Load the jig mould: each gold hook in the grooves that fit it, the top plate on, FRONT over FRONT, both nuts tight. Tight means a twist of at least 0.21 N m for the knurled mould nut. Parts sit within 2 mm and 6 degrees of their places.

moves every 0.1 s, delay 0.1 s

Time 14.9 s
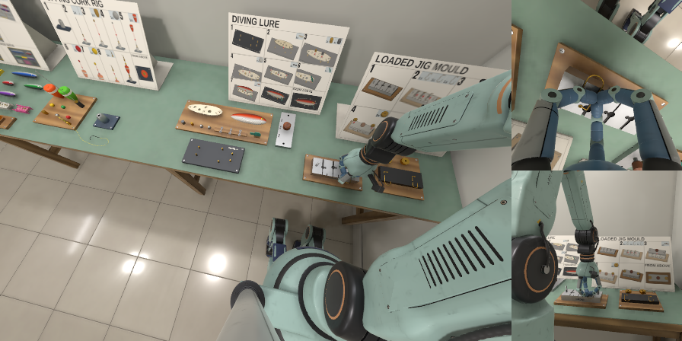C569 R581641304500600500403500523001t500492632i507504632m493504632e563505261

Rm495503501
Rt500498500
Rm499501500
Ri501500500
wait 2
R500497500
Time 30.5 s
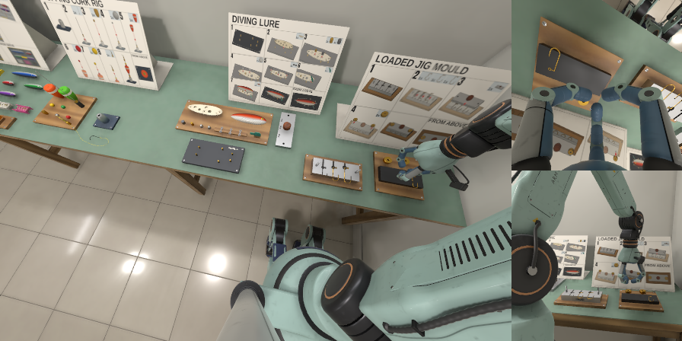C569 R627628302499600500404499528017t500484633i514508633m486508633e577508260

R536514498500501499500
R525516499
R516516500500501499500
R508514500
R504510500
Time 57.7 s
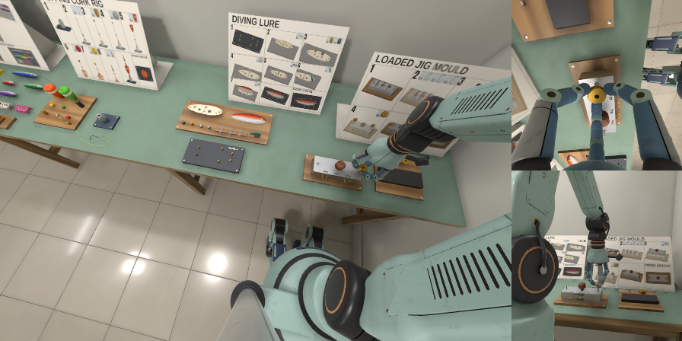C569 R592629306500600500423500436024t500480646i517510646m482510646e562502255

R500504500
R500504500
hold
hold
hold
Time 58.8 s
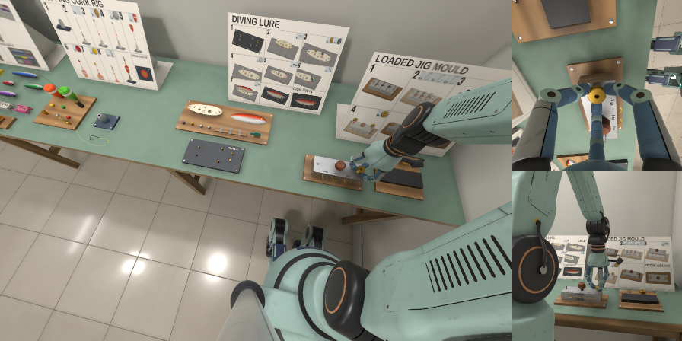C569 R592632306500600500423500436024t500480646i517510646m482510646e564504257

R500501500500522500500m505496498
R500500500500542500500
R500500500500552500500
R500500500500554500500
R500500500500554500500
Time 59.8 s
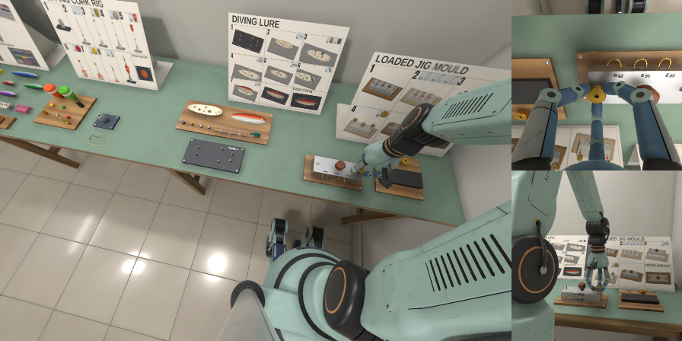C569 R592633306500600500442500581024t500480646i518509646m483510646e564504257

R500500500500554500500
R500500500500553500500
R500500500500553500500
R500500500500554500500
R500500500499554500500
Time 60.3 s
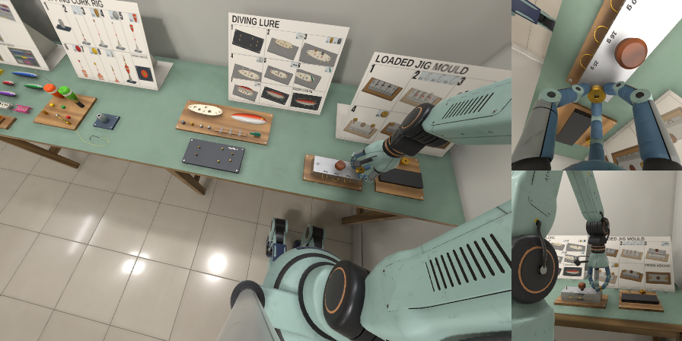C569 R592633306500600500537500593024t500480646i517510646m482510646e564504257

R500500500499554500500
R500500500500554499500
R500500500500555499500
R500500500500554500500
R500500500500553500500
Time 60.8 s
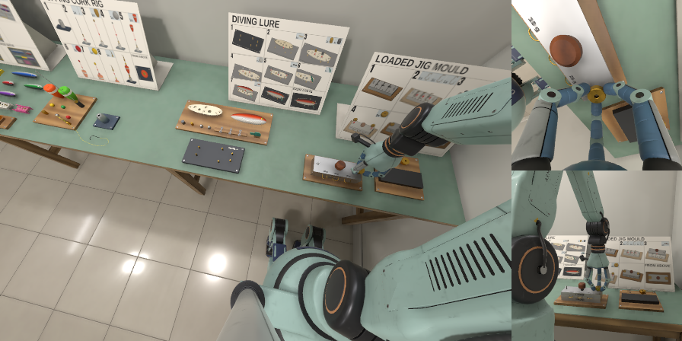C569 R592633306500600500596500527024t500480646i517510646m482510646e564504257

R500500500500554499500
R500500500500554499500
R500500500500554500500
R500500500500554500500
R500500500500554500500
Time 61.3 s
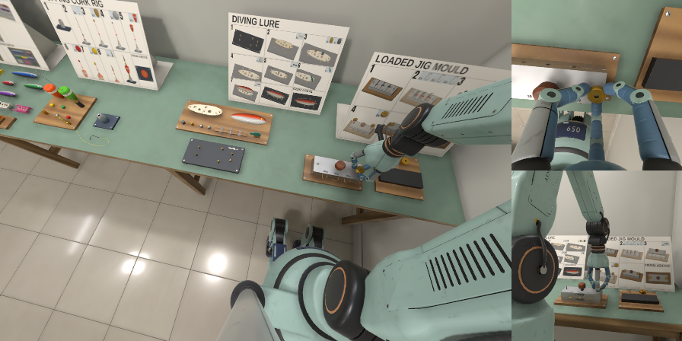C569 R592633306500600500574500433024t500480646i517510646m482510646e564504257

R500500500500555500500t500503499i497498499m504496498
R500500500500555500500t500501500i499499500m501499500
R500500500499550500500t500499500i501501500m499501500
R500500500499531500500t500497500i503502500m497502500
R500500500500511499500t500495500i504503500m496502500
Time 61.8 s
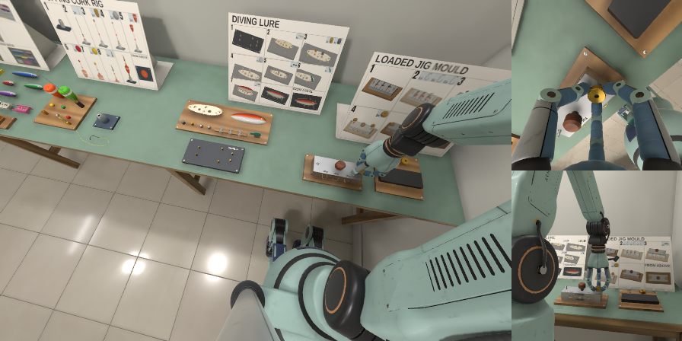C569 R592633306500600500483500401026t500479647i518510647m482511647e564504258

hold
hold
R500500500500477501500
R500499500500454501500
R500499500500446500500i501500500
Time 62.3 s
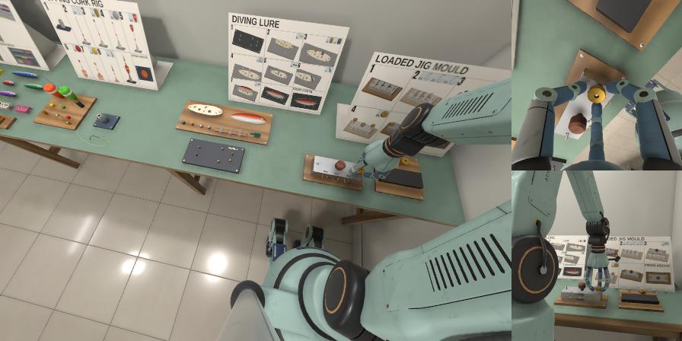C569 R592633306500600500487500401035t500474647i522513647m478513647e564504257

R499499500500446500500
R500500500500446501500
R500500500500445501500
R500500500500446500500
R500500500500446500500
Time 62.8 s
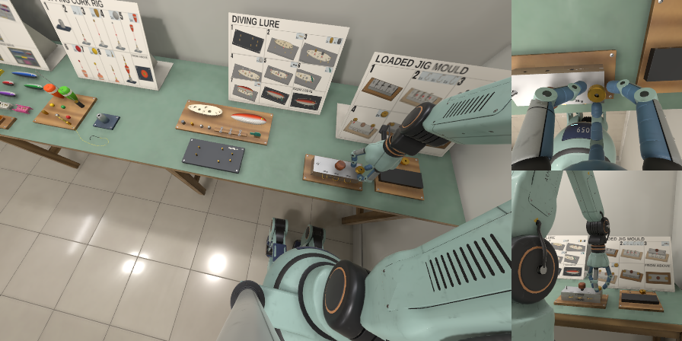C569 R592633306500600500578500437035t500474647i523513647m478513647e564504257

R500500500500446501500
R500500500500445501500
R500500500500445501500
R500500500500446500500
R500500500500446500500
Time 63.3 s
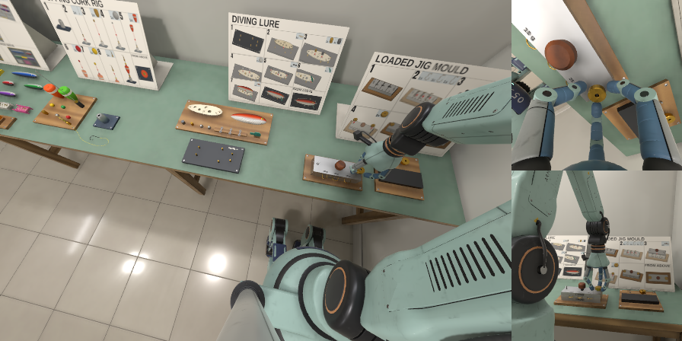C569 R592633306500600500594500534035t500474647i523513647m478513647e564504257

R500500500500445501500
R500500500500446501500
R500500500500446501500
R500500500500446500500
R500500500500445500500
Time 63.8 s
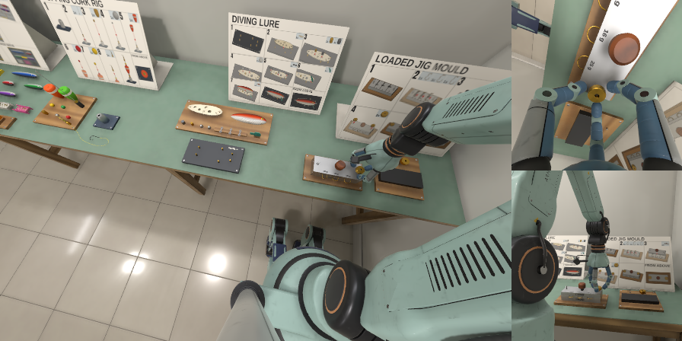C569 R592633306500600500520500598035t500474647i523513647m478513647e564504257

R500500500500445501500
R500500500500446501500
R500500500500446500500
R500500500500446500500
R500500500500446500500
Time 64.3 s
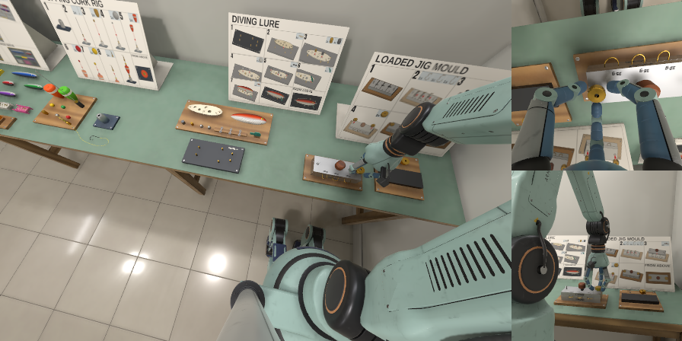C569 R592633306500600500426500568035t500474647i523513647m478513647e564504257

R500500500500445501500
R500500500500445501500
R500500500500445500500t500506500i495498500m505497500
R500500500501446500500
R500500500500450501500t500506500i495497500m505497500
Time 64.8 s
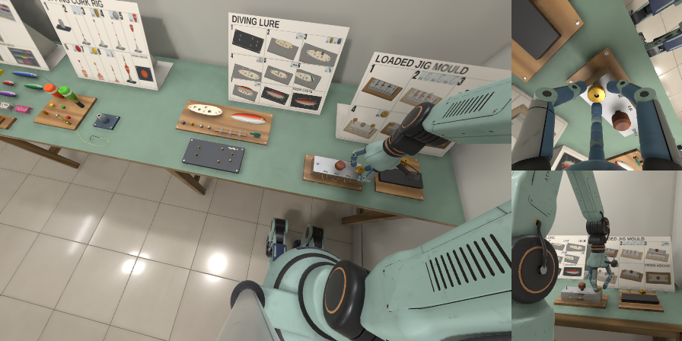C569 R592633306500600500404500472034t500475647i522512647m479512647e564504257

R500500500500469500500t500502500m502499500
R500500500500488500500t500511495i487492493m514492492
Rt500521488i475485483m526486482
Rt500519490i478487485m524488485
R500500500500504500500t500515492i482489489m519490489
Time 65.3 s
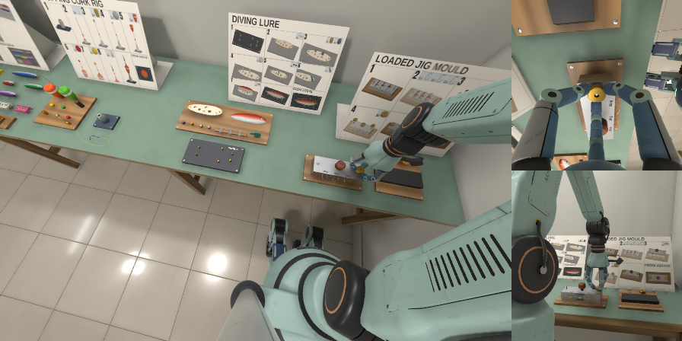C569 R592633306500600500428500430022t500481646i516510646m483509646e564504257

R500499500500523500500t500516492i481487488m521489488
R500499500500543500500i480487487m521488487
R500499500500553499500t500519490i477486485m523487485
R500499500500555499500t500521488i474484482m526485482
R500499500500555500500t500524486i472483479m528484479
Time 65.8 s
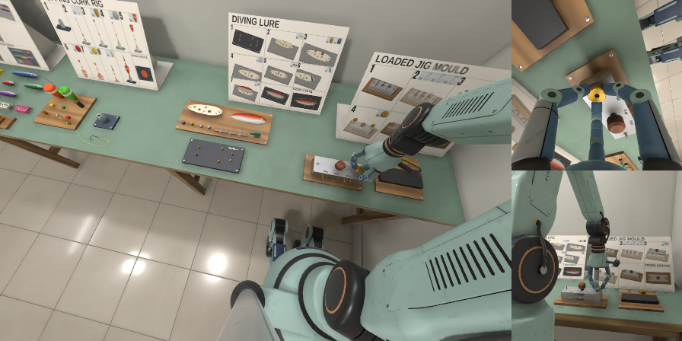C569 R592633306500600500403500477022t500481646i516510646m484509646e564504257

R500499500500555500500t500525486i470482478m529483478
R500499499500554500500
R500499499500554500500t500525485i470482477m529483478
R499499500500554500500
R499499500499555499500
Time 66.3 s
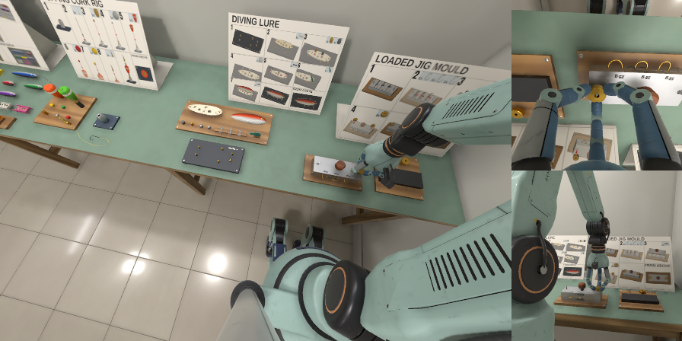C569 R592633306500600500438500578021t500482646i516510646m484509645e564504257

R499499500499555499500
R499499500500554500500
R500499500501554500500t500526485i470481477m531483477
R500499500500555500500
R499499500500554500500
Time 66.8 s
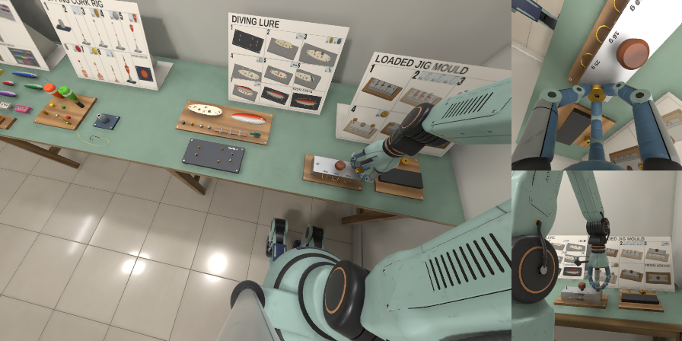C569 R592633306500600500535500594021t500482646i516510645m484509645e564504258

R499499500500555499500
R499499500500555499500
R500499500500555500500
R500499500500555500500
R500499501500554499500
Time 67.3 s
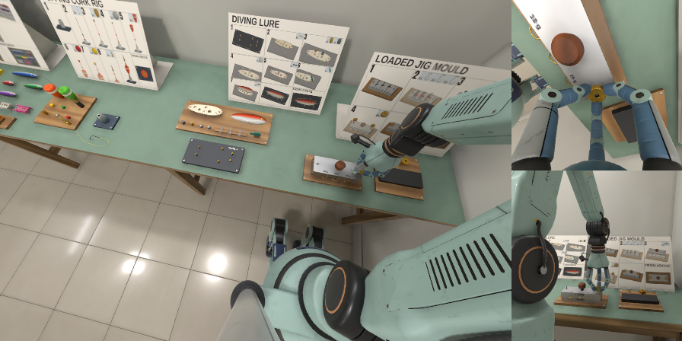C569 R592633306500600500596500529021t500482646i516510645m485509645e564504257

R500499501500554499500
R500499500500554500500
R500499500500554500500
R500499500500555499500
R500499500500555499500
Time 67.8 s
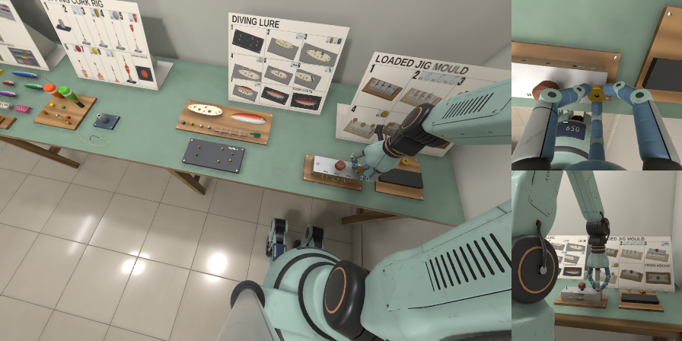C569 R592633306500600500575500434021t500482646i516510645m485509645e564504257

R500499500500554500500t500520489i476485484m523486484
R500499500500555500500t500507497i491494496m509495496
R500499500500551500500t500499500i501500500m499500500
R500499500500532500500t500497500i502501500m498502500
Rt500496500i503502500m496502500
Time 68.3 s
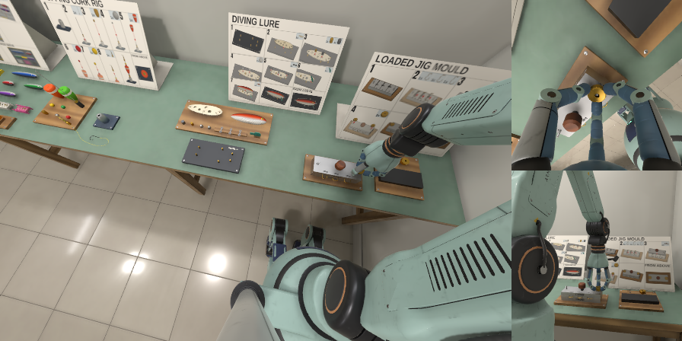C569 R592633306500600501478501403025t500480646i518510646m483510646e564504257

hold
R500500500499500500500
Rt500498500i501501500m498501500
Ri502501500m498501500
R500500500500496500500
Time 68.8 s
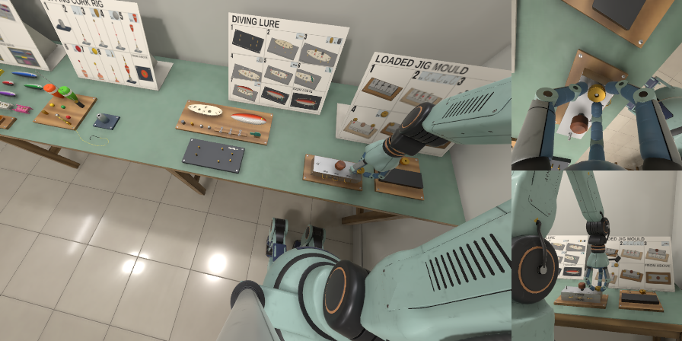C569 R592633306500600500473500404032t500476646i521512646m480512646e564504257

R500500500501477500500t500499500
R500500500501457500500
R500500500500448500500
R500500500500446500500
R500500500500445500500
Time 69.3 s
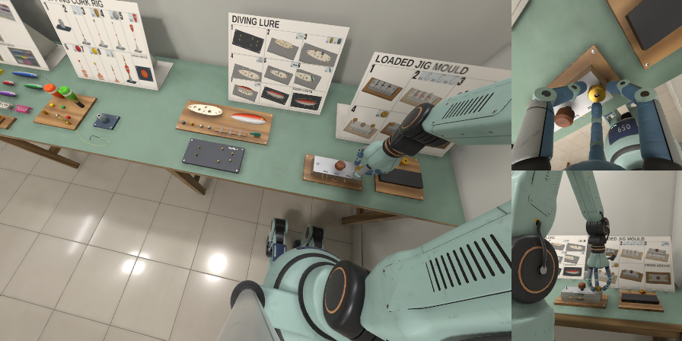C569 R592633306500600500526500404035t500474646i522513646m478513646e564504257

R500500500500446501500
R500500500500446501500
R500500500500445500500
R500500500500445500500
R500500500500446501500
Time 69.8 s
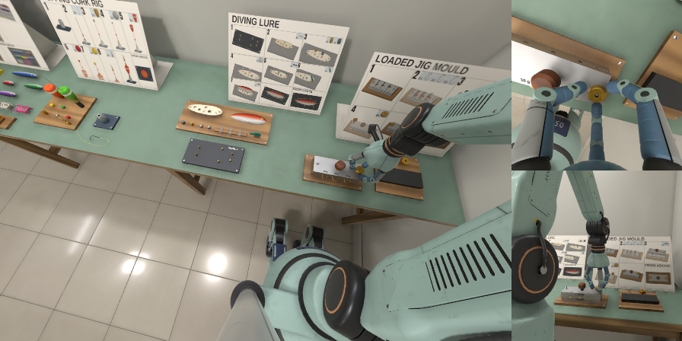C569 R592633306500600500596500473035t500474646i522513646m478513646e564504257

R500500500500446501500
R500500500500446500500
R500500500500446500500
R500500500500445501500
R500500500500446501500
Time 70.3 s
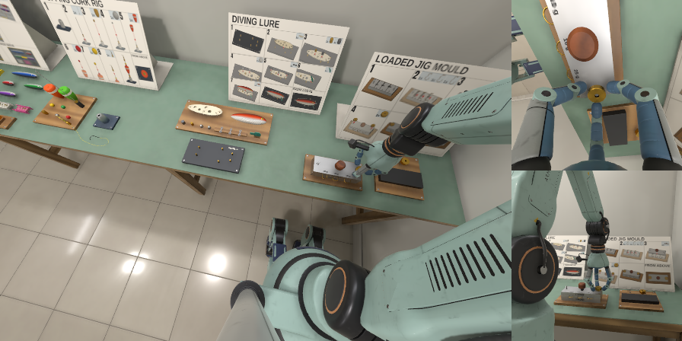C569 R592633306500600500573500568035t500474646i522513646m478513646e564504257

R500500500500446500500
R500500500500446500500
R500500500500446500500
R500500500500446500500
R500500500500445501500
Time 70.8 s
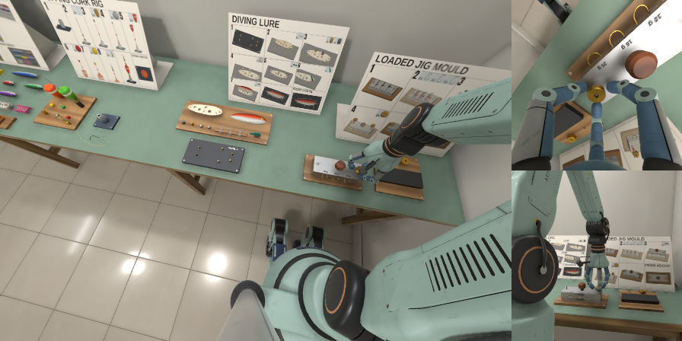C569 R592633306500600500480500598035t500474646i522513646m478513646e564504257

R500500500500446501500
R500500500500446500500
R500500500500446500500
R500500500500446500500
R500500500500446500500
